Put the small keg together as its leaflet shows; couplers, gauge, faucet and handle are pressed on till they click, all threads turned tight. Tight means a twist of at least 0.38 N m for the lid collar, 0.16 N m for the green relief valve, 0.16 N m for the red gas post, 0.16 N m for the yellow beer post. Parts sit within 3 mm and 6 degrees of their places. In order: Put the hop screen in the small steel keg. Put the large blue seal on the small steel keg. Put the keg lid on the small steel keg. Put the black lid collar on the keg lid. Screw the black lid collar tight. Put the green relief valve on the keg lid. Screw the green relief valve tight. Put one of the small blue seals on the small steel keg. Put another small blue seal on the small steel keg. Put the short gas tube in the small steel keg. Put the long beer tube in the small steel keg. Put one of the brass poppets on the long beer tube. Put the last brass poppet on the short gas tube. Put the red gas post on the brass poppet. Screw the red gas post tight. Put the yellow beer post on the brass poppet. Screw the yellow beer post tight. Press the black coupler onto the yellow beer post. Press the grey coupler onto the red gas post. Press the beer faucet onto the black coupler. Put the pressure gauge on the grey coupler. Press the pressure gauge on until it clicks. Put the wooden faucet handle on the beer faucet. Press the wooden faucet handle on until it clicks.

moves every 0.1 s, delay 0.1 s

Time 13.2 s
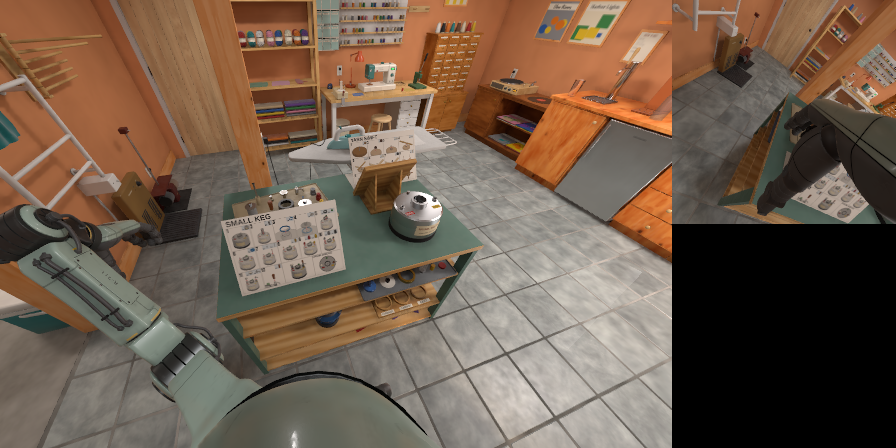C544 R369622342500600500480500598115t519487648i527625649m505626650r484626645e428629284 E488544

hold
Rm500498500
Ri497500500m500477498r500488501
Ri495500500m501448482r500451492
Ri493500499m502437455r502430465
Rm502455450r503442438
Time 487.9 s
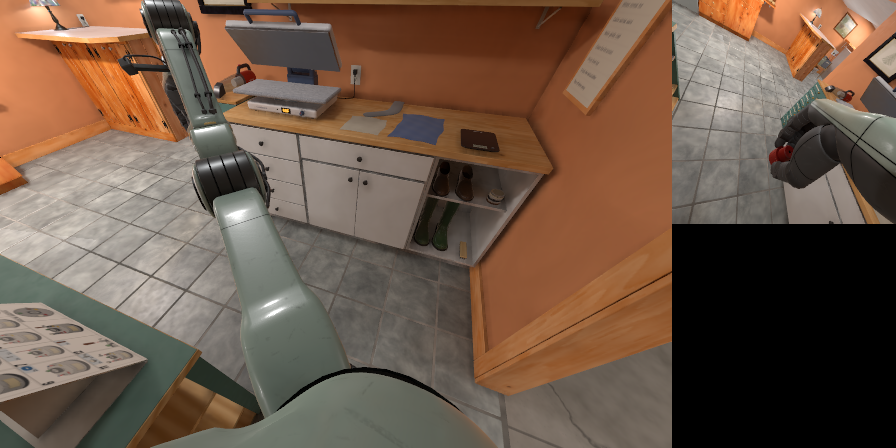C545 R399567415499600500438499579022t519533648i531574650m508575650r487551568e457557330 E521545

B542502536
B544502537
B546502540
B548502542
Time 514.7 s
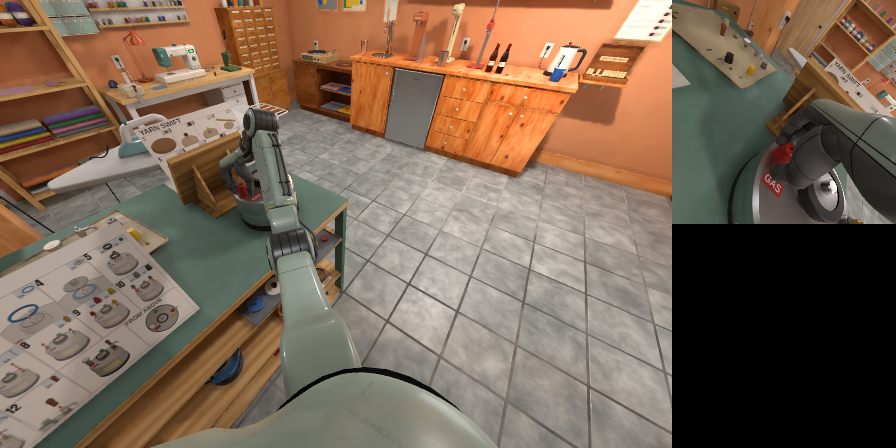C545 R423617411500600500407500538035t520530649i531584651m509583650r487548579e475604332 E521545

R490500511
R482499488
R482499470
R491500469
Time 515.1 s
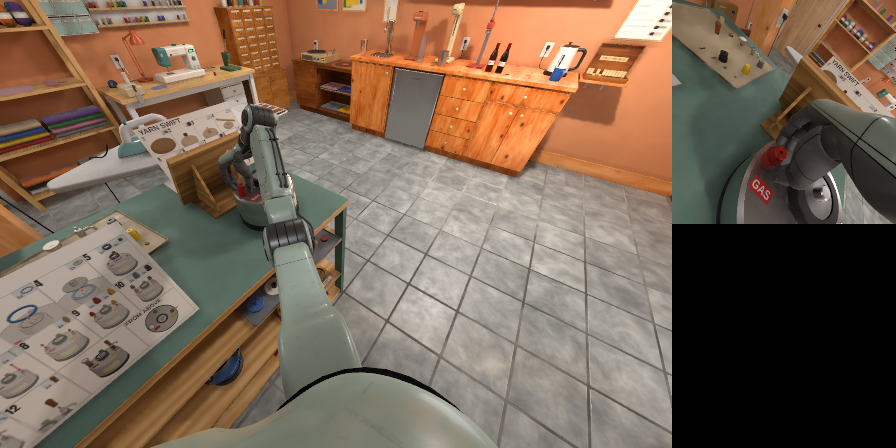C545 R419616411500600500408500538037t516526649i531582650m509582650r487548579e474598334 E521545

R505500479t504506499
R515501500
R519501524
R516500533t500499500
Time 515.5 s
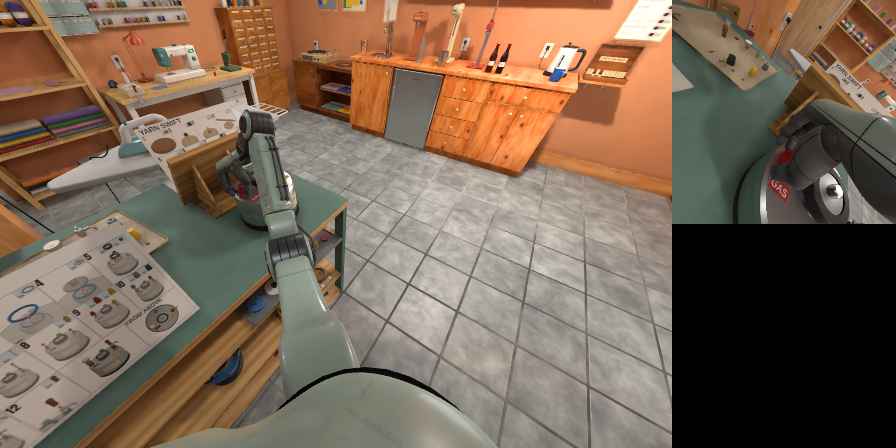C545 R421617407500600500407500538033t520531648i531582650m509585650r487548579e475607331 E521545

R502500513
R490499492
R490499489
hold
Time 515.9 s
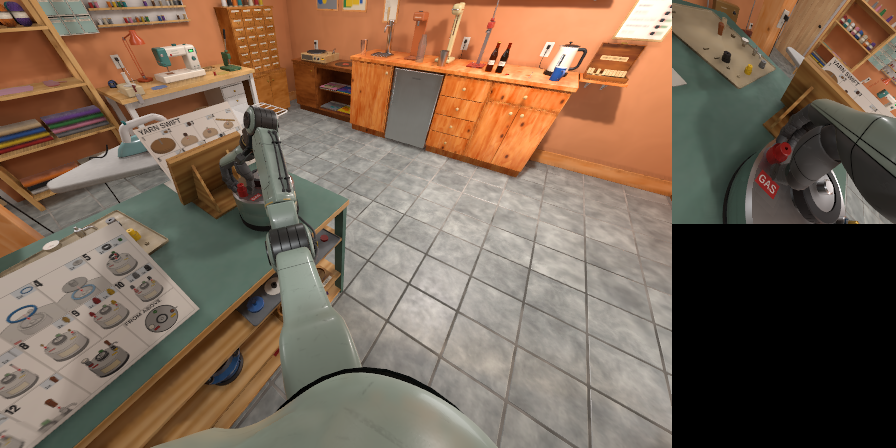C545 R421617410500600500407500538033t520530648i530582650m509582650r487548579e475601333 E521545

hold
hold
hold
R499499501
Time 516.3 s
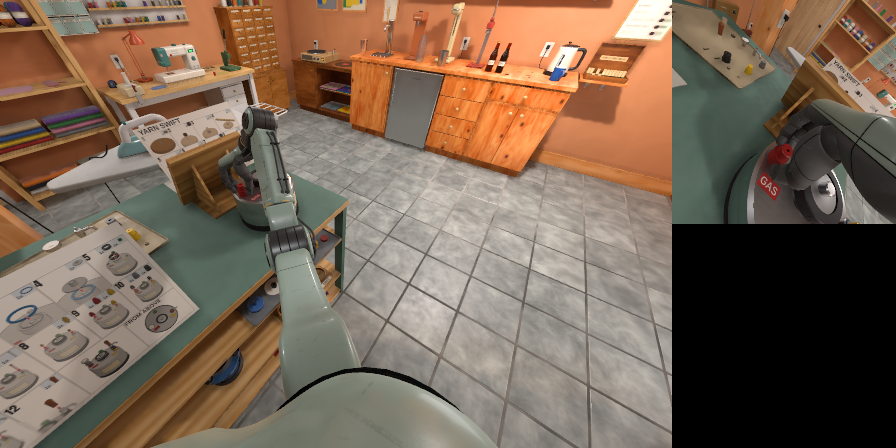C545 R421617410500600500408500538033t520530648i530582650m509582650r487548579e475602332 E521545

R500500512
R499500518
R494500499
R487500474
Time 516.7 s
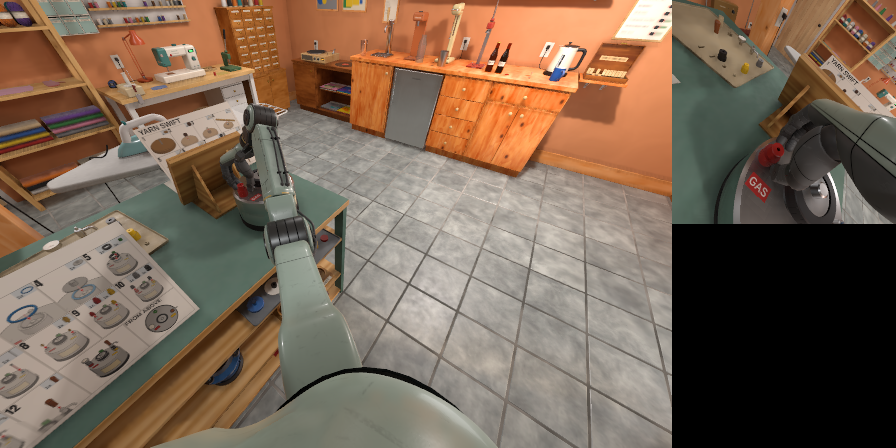C545 R420617414500600499408500538034t520529649i530582650m509582650r487548579e475597334 E521545

R491500468
R504500478t504506500
R515501500t501503500
R519501524t500501500
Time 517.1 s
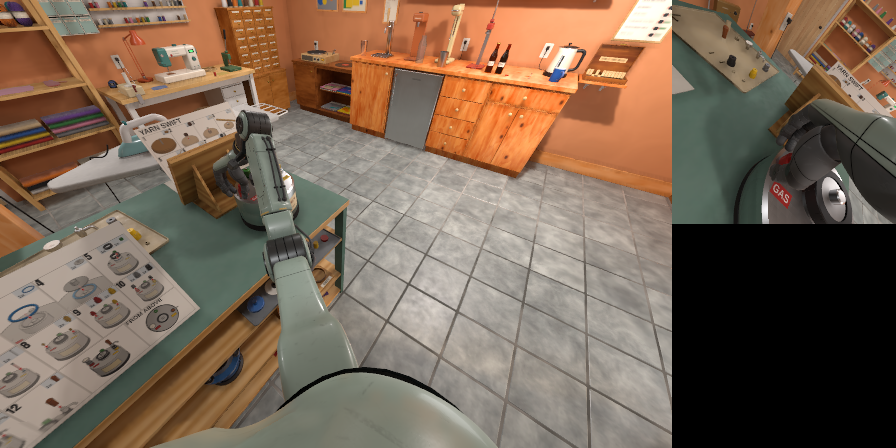C545 R420617405500600501408500538033t520530649i530582650m509582650r487548579e474607330 E521545

R516500534
R501499525
R488499509
R483500486
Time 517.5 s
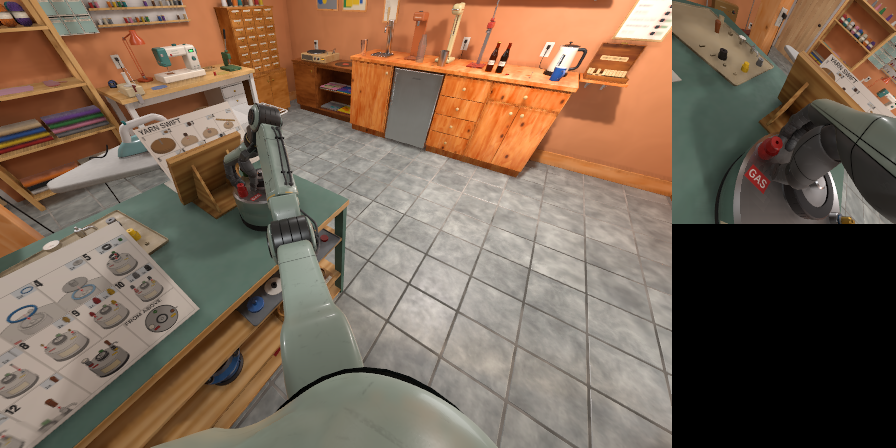C545 R422617415500600499407500538033t520530649i531582650m509582650r487548579e476597335 E521545

R483500469
R492501469
R506500480t505506500
R516500502t502502500
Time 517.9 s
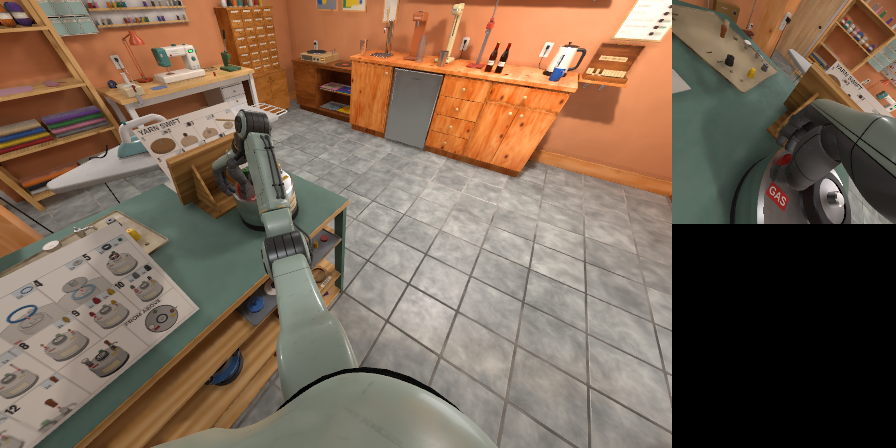C545 R418617405500600501408500538034t519529649i531582650m509582650r487548579e473605331 E521545

R519500526t500501500
R514500535t499500500
R500500524
R488500506
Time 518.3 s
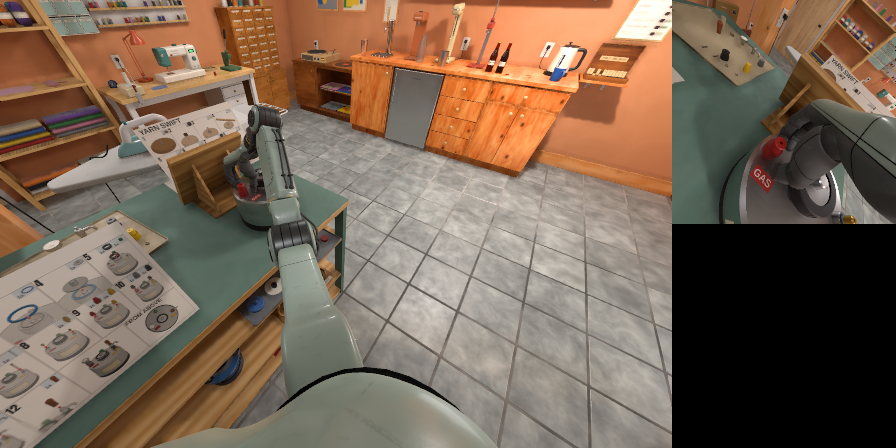C545 R424617414500600499407500538033t519531649i531583650m509582650r487548579e476599334 E521545

R482500484
R483500468
R494500470
R507500482t505506499
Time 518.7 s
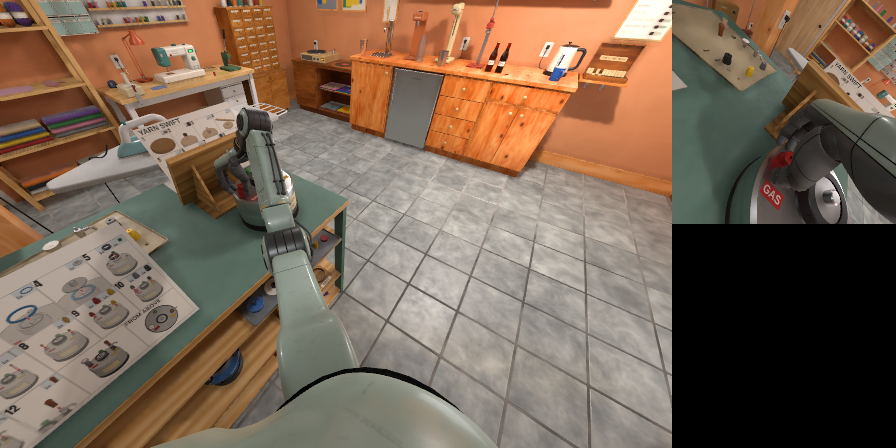C545 R418617407500600500407500538036t517527649i531582650m509582650r487548579e473603332 E521545

R516500505t502502500
R519501528
R514500535t500499500
R499500523
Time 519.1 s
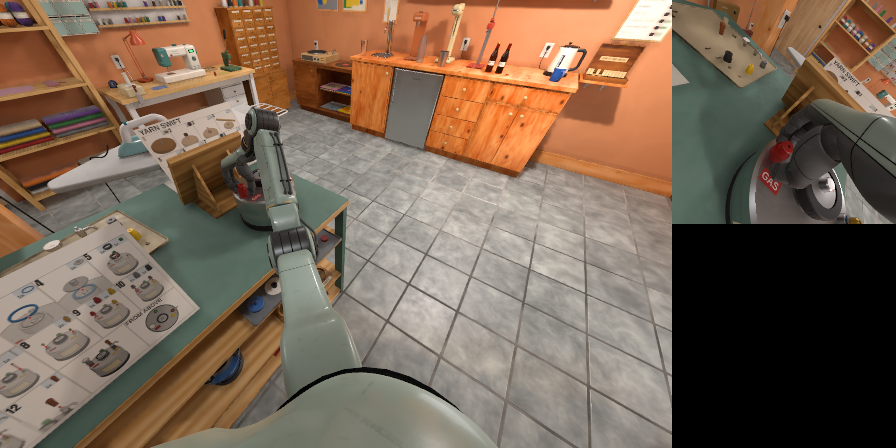C545 R424617412500600500407500538034t520531649i531585651m509583650r487548579e476603333 E521545

R487499504
R482499482
R484500468
R495501471t503503500
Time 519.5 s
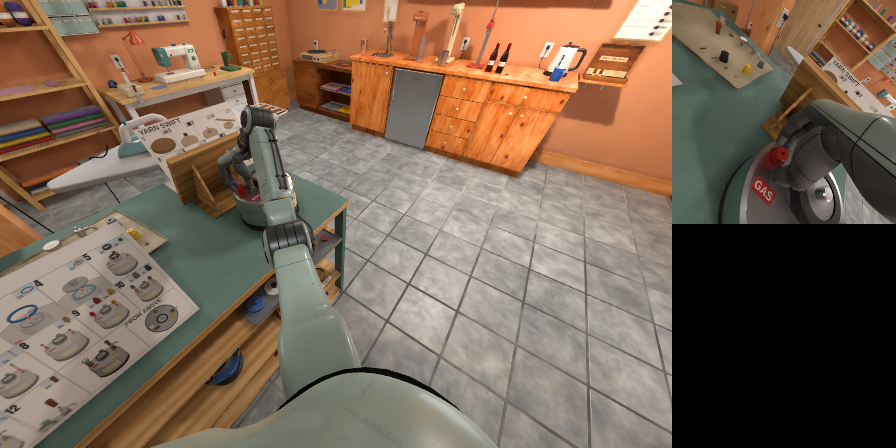C545 R419617410500600500408500538038t516525649i531582650m509582650r487548579e474599333 E521545

R508500484t503506500
R517500507t501502500
R519501529
R512500535t500499500
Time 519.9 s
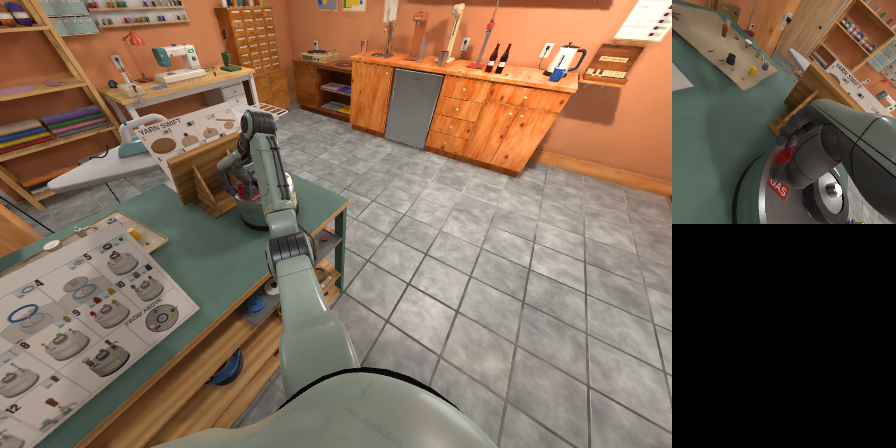C545 R422617408500600500407500538034t520531649i531582650m509585650r487548579e475606331 E521545

R497500522
R486499502
R482499480
R485500467
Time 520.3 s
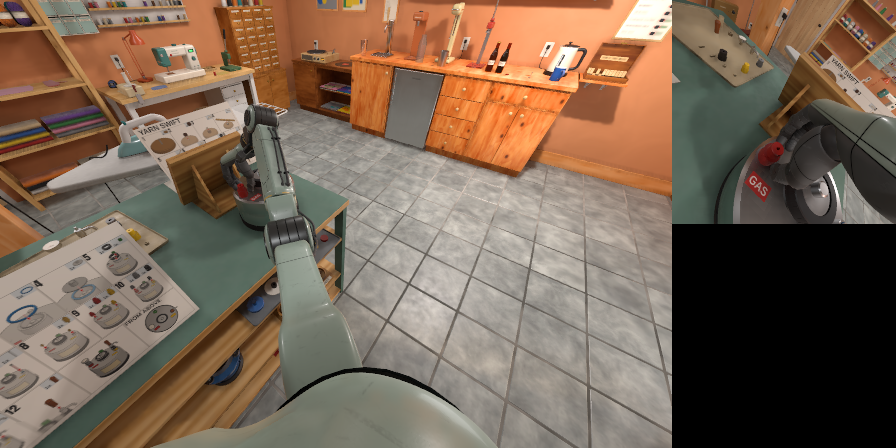C545 R420617413500600500408500538034t518529649i531582650m509582650r487548579e475597334 E521545

R496501472t504504500
R510500486t503506499
R518500510t501502500
R519501531
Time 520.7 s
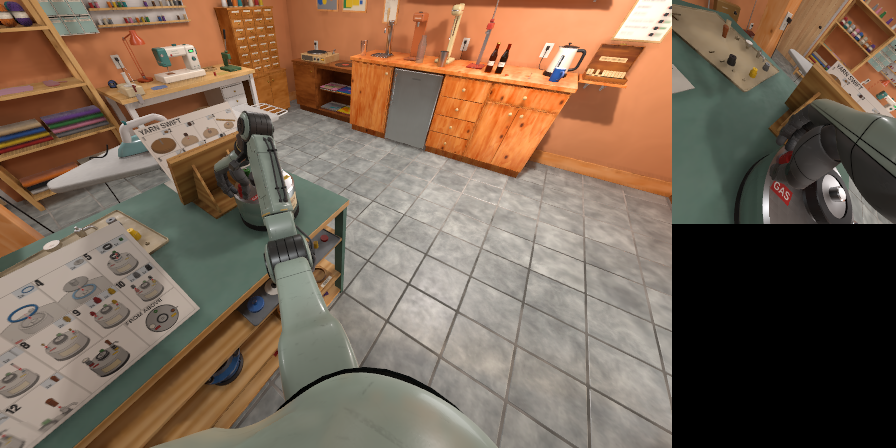C545 R421617405500600501408500538033t520531649i531582650m509583650r487548579e474608330 E521545

R511500534t500499500
R495500521
R485499500
R483499478
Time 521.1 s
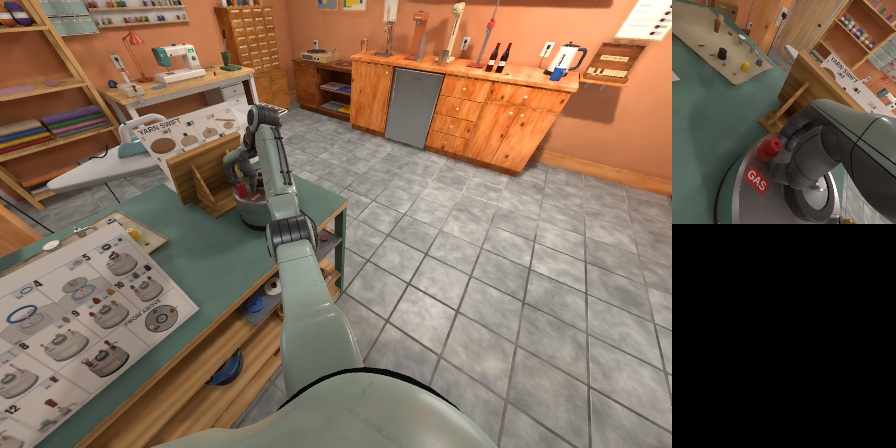C545 R422617415500600499407500538033t520530649i531582650m509582650r487548579e476597335 E521545

R486500469
R497500485
R510500507t503505499
R511500511t500502500
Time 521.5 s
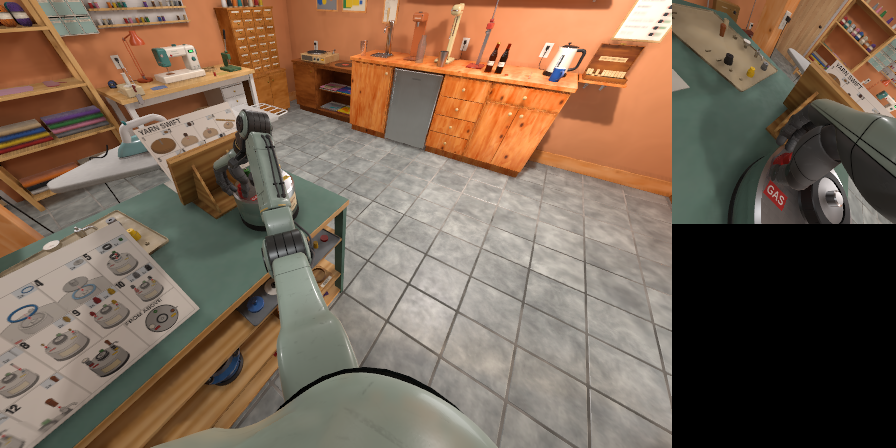C545 R419617408500600501408500538034t520529649i531582650m509582650r487548579e473604331 E521545

hold
R500499500
hold
hold
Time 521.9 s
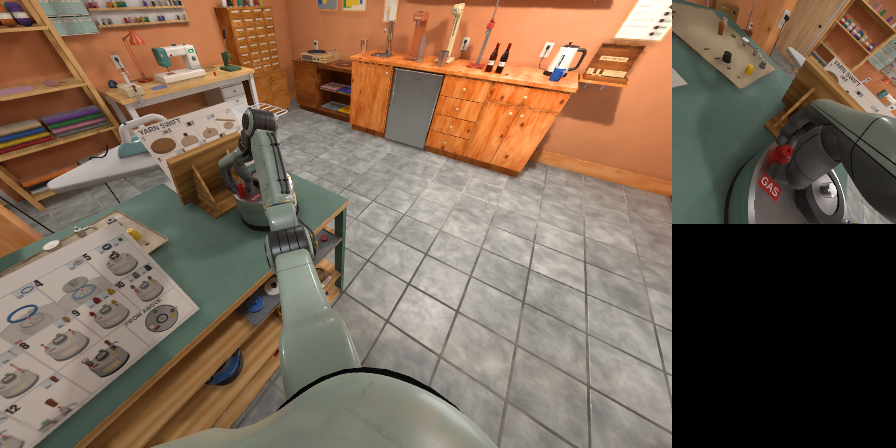C545 R421617410500600500407500538033t520530649i531582650m509582650r487548579e475603333 E521545

hold
hold
hold
R500499500500488500500
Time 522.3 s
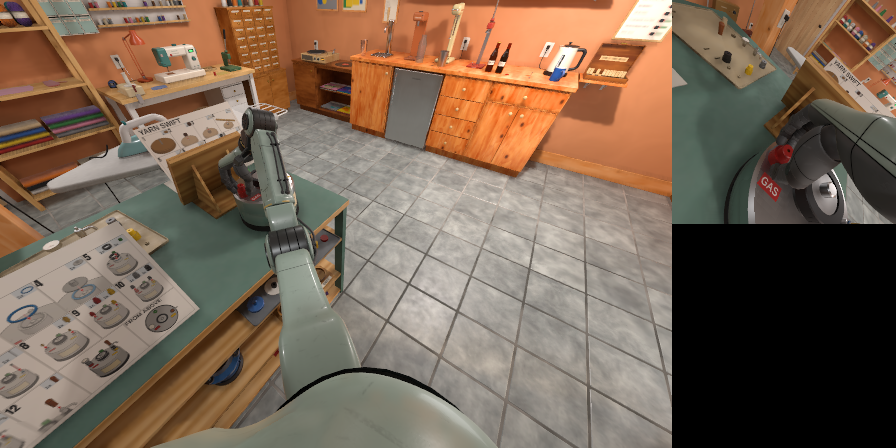C545 R421617410500600500408500538033t520530649i531582650m509582650r487548579e475602332 E521545

R500499500500476500500
R501499500500475500500
R501500500500480500500
R500499499500487501500
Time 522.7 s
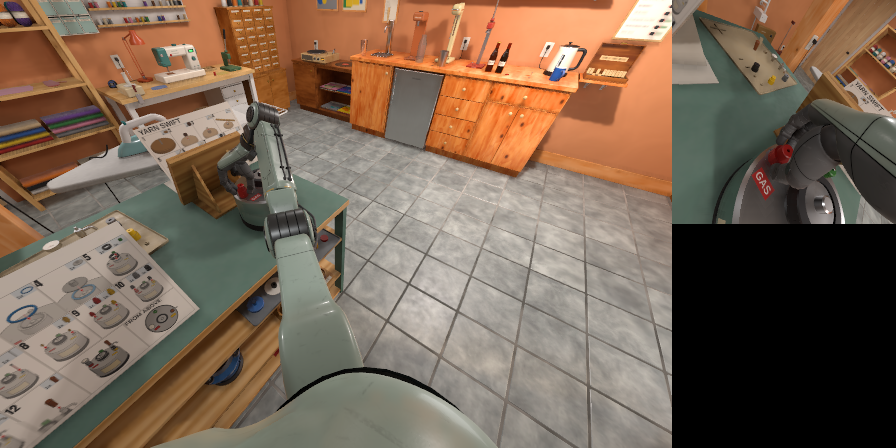C545 R421617410501600500400501507033t520530649i531582650m509582650r487548579e475593336 E521545

R500499499500494501500
hold
hold
hold
hold
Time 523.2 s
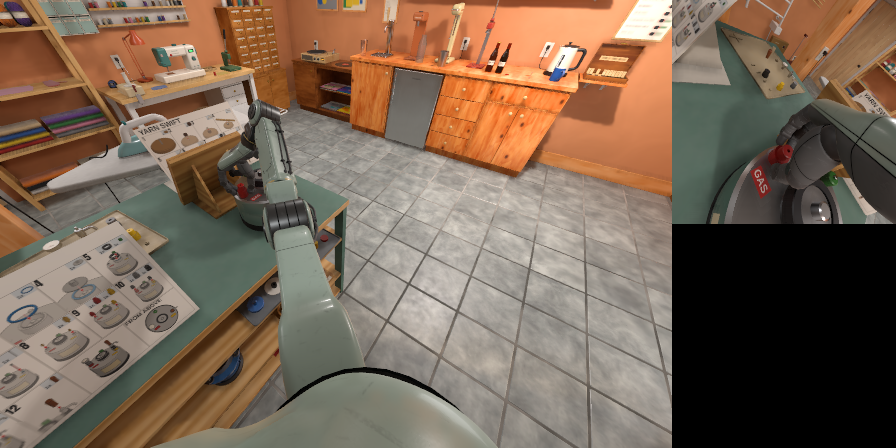C545 R421617410500600500400500499033t520530649i531582650m509582650r487548579e476587337 E521545

hold
R501501501
hold
hold
hold
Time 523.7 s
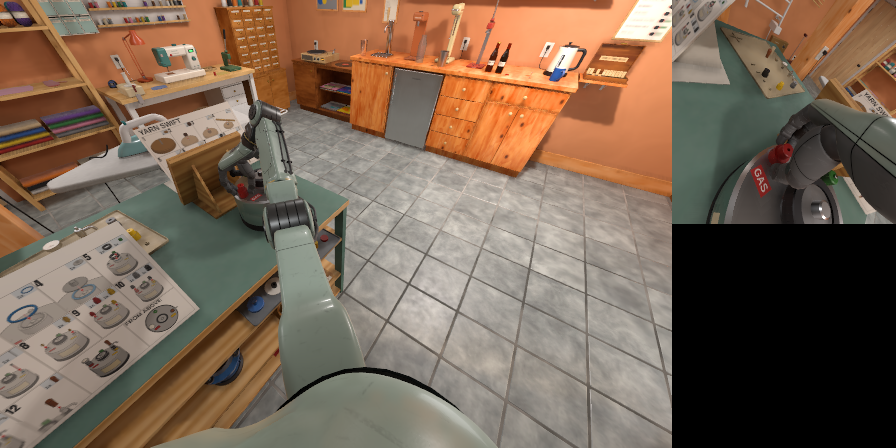C545 R421617410500600500400500499033t520530649i531582650m509582650r487548579e476587337 E521545

Rt500504500i500496500m500497500
Rt500505500i500494500m500495500
Rt500505500i500494500m500495500
Rt500500499i500497500m500495500
Ri500499499m500495500
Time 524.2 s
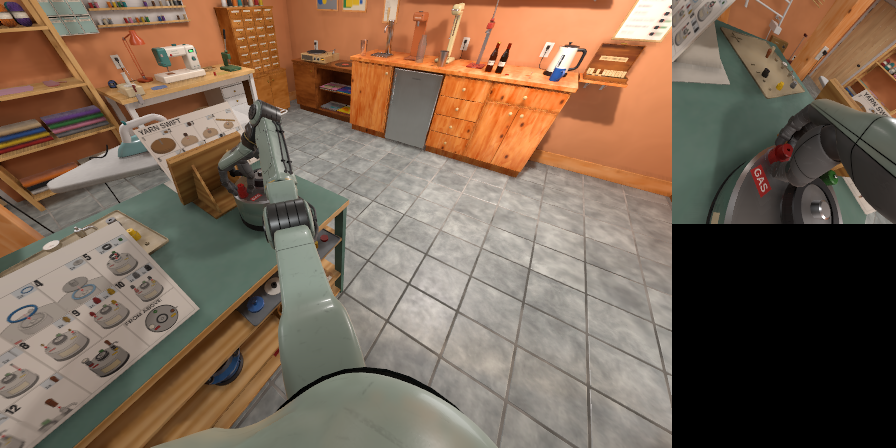C545 R421617410500600500400500499025t520533649i531578651m509577650r487548579e476587337 E521545

Rm500495500
Rt501514497i499492498m499496498r500500499
Rt502527492i498486496m499491495r500500496
Rt503530491i498485496m499489495
Rm499489495r500500496
